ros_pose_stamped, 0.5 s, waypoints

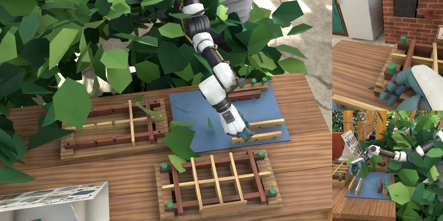R 720 -177 88, 12 60 -79, 98 -20 -1, 19, tips 15 30 124, 23 64 125, 6 63 125, -10 40 66, -21 39 59. Base. Camera 1208 -634 1172, -52 15 -84, 33 94 -4
pose: {position: {x: 0.7204, y: -0.1771, z: 0.0879}, orientation: {x: -0.734, y: -0.596, z: -0.251, w: 0.208}}
gripper: {position: 0.0188}
thumb: {thumb_x: 0.0151, thumb_y: 0.0297, thumb_z: 0.1244}
index: {index_x: 0.0234, index_y: 0.0635, index_z: 0.1250}
middle: {middle_x: 0.0064, middle_y: 0.0635, middle_z: 0.1252}
ring: {ring_x: -0.0097, ring_y: 0.0401, ring_z: 0.0657}
little: {little_x: -0.0214, little_y: 0.0388, little_z: 0.0592}
base: {forward: 0.0000, left: 0.0000, turn_left: 0.000}

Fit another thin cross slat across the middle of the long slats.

pose: {position: {x: 0.7314, y: -0.1731, z: 0.0431}, orientation: {x: -0.745, y: -0.605, z: -0.218, w: 0.179}}
gripper: {position: 0.0195}
thumb: {thumb_x: 0.0151, thumb_y: 0.0295, thumb_z: 0.1245}
index: {index_x: 0.0233, index_y: 0.0639, index_z: 0.1251}
middle: {middle_x: 0.0064, middle_y: 0.0636, middle_z: 0.1253}
ring: {ring_x: -0.0098, ring_y: 0.0400, ring_z: 0.0657}
little: {little_x: -0.0212, little_y: 0.0388, little_z: 0.0592}
base: {forward: 0.0000, left: -0.0001, turn_left: 0.000}
